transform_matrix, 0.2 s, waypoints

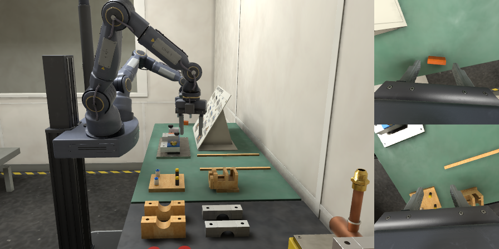R 418 -296 161, 0 0 -100, 97 -22 0, 60. L 418 466 61, 0 0 -100, -94 33 0, 72. Base. Camera 358 -1364 449, 4 97 -24, 100 -4 0
right matrix: 0.223 0.975 -0.002 0.418 0.975 -0.223 -0.001 -0.296 -0.001 -0.002 -1.000 0.161; gripper: 0.060
left matrix: -0.329 -0.944 -0.001 0.418 -0.944 0.329 -0.002 0.466 0.002 0.000 -1.000 0.061; gripper: 0.072
base: 0.000 0.000 0.000

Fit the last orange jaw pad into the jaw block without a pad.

left matrix: -0.331 -0.944 0.001 0.418 -0.944 0.331 -0.001 0.466 0.001 -0.001 -1.000 0.033
